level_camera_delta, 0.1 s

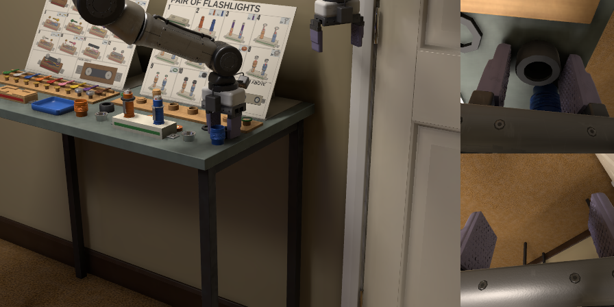R 249 402 1775, 3 100 1, 94 -3 35, 94. L -23 592 1703, 0 100 -1, 77 -1 -64, 50. Base. Camera 609, 0 36 93, 100 1 0

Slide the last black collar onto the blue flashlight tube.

R500500500 L498483502500501500500 B500500500
